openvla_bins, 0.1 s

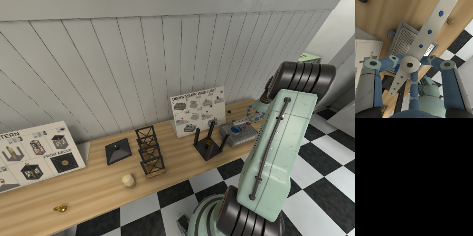R 494 2 777, 0 67 74, 34 70 -63, 39, tips 0 -35 146, 20 12 145, -21 13 145. Base. Camera 724, 0 -70 -71

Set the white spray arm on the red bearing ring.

128 129 129 128 128 128 43 128 128 128 128 128 128 128 128 128 128 128 128
